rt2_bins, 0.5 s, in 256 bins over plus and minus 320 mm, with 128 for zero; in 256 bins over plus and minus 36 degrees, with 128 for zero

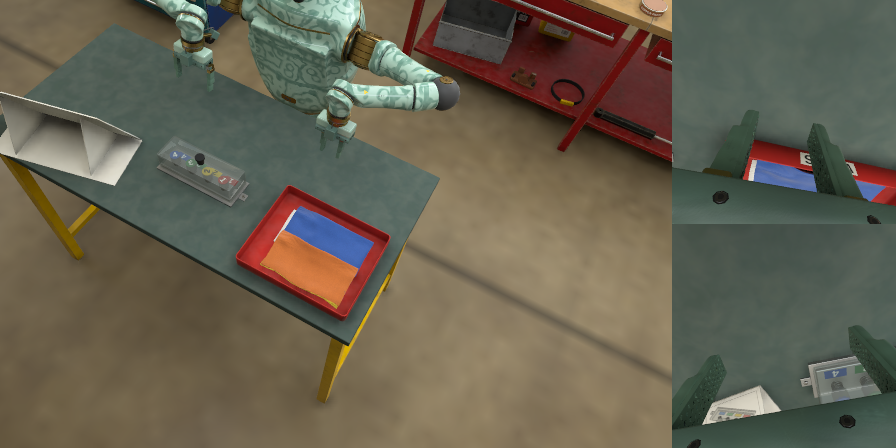R 394 -212 1009, 17 0 -99, 2 100 0, 108. L 397 281 978, 15 -1 -99, 0 100 -1, 44. Base. Camera 1377 665 2271, -49 -16 -85, -45 89 9

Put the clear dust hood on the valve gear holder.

1 128 128 128 128 128 128 5 128 128 128 128 128 128 153 128 128 128
